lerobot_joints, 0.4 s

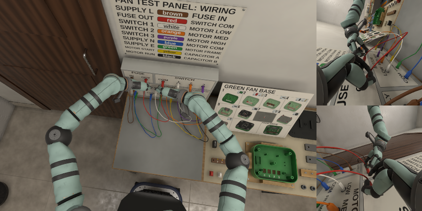R joints 75 33 -51 68 118 -38 -58, 648 37 231, 50 43 -75, 0 87 50, 6, tips 14 26 90, 15 53 92, 6 36 62. L joints 89 52 -76 69 141 -46 -68, 660 116 226, 49 -15 -86, 0 98 -17, 0, tips 16 -34 89, 17 -41 89, 6 -38 53. Torso joints 241. Base. Camera 223 -11 1146, 35 5 -93, 14 -99 0
{"right_j1.pos": 75.1, "right_j2.pos": 32.5, "right_j3.pos": -51.2, "right_j4.pos": 68.3, "right_j5.pos": 117.7, "right_j6.pos": -37.8, "right_j7.pos": -57.7, "right_grip.pos": 7, "right_thumb_x.pos": 14.2, "right_thumb_y.pos": 26.1, "right_thumb_z.pos": 90.2, "right_index_x.pos": 14.7, "right_index_y.pos": 52.9, "right_index_z.pos": 92.0, "right_middle_x.pos": 5.5, "right_middle_y.pos": 36.3, "right_middle_z.pos": 61.9, "left_j1.pos": 88.8, "left_j2.pos": 52.5, "left_j3.pos": -76.4, "left_j4.pos": 69.1, "left_j5.pos": 141.0, "left_j6.pos": -46.3, "left_j7.pos": -68.4, "left_grip.pos": 0, "left_thumb_x.pos": 16.0, "left_thumb_y.pos": -33.8, "left_thumb_z.pos": 88.8, "left_index_x.pos": 16.5, "left_index_y.pos": -41.0, "left_index_z.pos": 89.4, "left_middle_x.pos": 5.7, "left_middle_y.pos": -38.1, "left_middle_z.pos": 52.6, "t1.pos": 241.2, "forward.pos": 0.0, "left.pos": 0.0, "turn_left.pos": 0.0}

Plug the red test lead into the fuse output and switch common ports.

{"right_j1.pos": 75.1, "right_j2.pos": 31.5, "right_j3.pos": -50.4, "right_j4.pos": 66.2, "right_j5.pos": 118.7, "right_j6.pos": -38.9, "right_j7.pos": -59.1, "right_grip.pos": 0, "right_thumb_x.pos": 15.2, "right_thumb_y.pos": 30.1, "right_thumb_z.pos": 90.3, "right_index_x.pos": 15.7, "right_index_y.pos": 45.3, "right_index_z.pos": 91.8, "right_middle_x.pos": 5.5, "right_middle_y.pos": 36.7, "right_middle_z.pos": 61.6, "left_j1.pos": 88.6, "left_j2.pos": 50.9, "left_j3.pos": -75.9, "left_j4.pos": 66.0, "left_j5.pos": 142.0, "left_j6.pos": -47.8, "left_j7.pos": -69.4, "left_grip.pos": 0, "left_thumb_x.pos": 17.8, "left_thumb_y.pos": -52.0, "left_thumb_z.pos": 77.3, "left_index_x.pos": 20.5, "left_index_y.pos": -25.2, "left_index_z.pos": 77.8, "left_middle_x.pos": 5.7, "left_middle_y.pos": -37.3, "left_middle_z.pos": 53.2, "t1.pos": 241.1, "forward.pos": 0.0, "left.pos": 0.0, "turn_left.pos": 0.0}
